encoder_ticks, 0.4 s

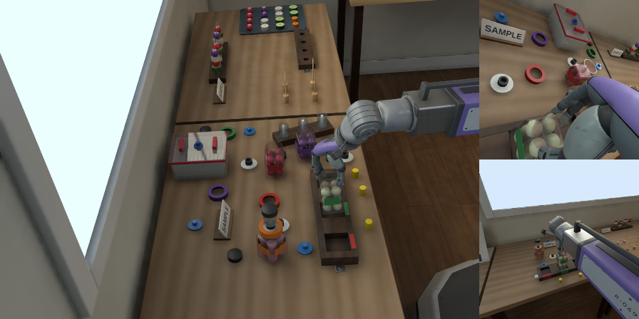R joints 10 95 69 -25 -79 58, 636 -162 139, -6 12 -99, 40 -91 -14, 42, tips 16 16 122, 24 73 123, 6 73 123, -8 28 64, -17 31 57. Torso joints 684. Base. Camera 1133 753 1071, -22 -74 -64, -93 35 -9
2159,3131,69,1768,1146,2707,42,16,16,122,24,73,123,6,73,123,-8,28,64,-17,31,57,684,0,0,2048

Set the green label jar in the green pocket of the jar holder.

2167,3123,67,1779,1161,2689,27,16,46,113,23,57,120,6,56,117,-8,28,63,-16,31,58,684,0,0,2048
